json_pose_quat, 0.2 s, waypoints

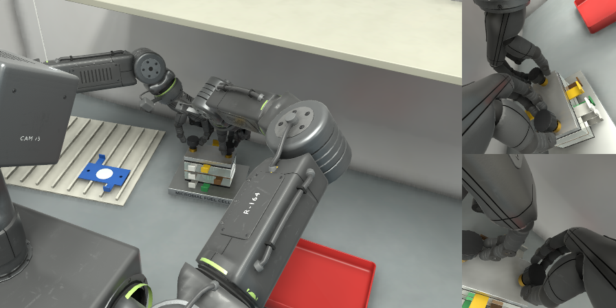R 629 -44 923, -1 1 -100, 100 -9 -1, 28, tips 13 19 105, 20 60 106, 5 59 105, -9 33 53, -18 33 47. L 616 39 925, 0 1 -100, -39 92 1, 29, tips 11 -18 104, 20 -59 105, 5 -60 106, -8 -35 52, -18 -33 47. Base. Camera -169 -349 1575, 74 27 -62, 38 -92 4
{"right": {"position": [0.629, -0.044, 0.923], "rotation": [0.005, -0.738, -0.675, 0.002], "gripper": 0.028, "thumb": [0.013, 0.019, 0.105], "index": [0.020, 0.060, 0.106], "middle": [0.005, 0.059, 0.105], "ring": [-0.009, 0.033, 0.053], "little": [-0.018, 0.033, 0.047]}, "left": {"position": [0.616, 0.039, 0.925], "rotation": [0.001, 0.198, -0.980, -0.006], "gripper": 0.029, "thumb": [0.011, -0.018, 0.104], "index": [0.020, -0.059, 0.105], "middle": [0.005, -0.060, 0.106], "ring": [-0.008, -0.035, 0.052], "little": [-0.018, -0.033, 0.047]}, "base": [0.000, 0.000, 0.000]}

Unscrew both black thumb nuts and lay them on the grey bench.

{"right": {"position": [0.629, -0.043, 0.924], "rotation": [0.000, -0.871, -0.492, 0.002], "thumb": [0.013, 0.018, 0.105], "ring": [-0.009, 0.033, 0.055], "little": [-0.017, 0.032, 0.049]}, "left": {"position": [0.615, 0.039, 0.925], "rotation": [-0.001, -0.027, -1.000, 0.004], "gripper": 0.028, "thumb": [0.012, -0.018, 0.104], "ring": [-0.008, -0.035, 0.053], "little": [-0.017, -0.032, 0.049]}, "base": [0.000, 0.000, 0.001]}
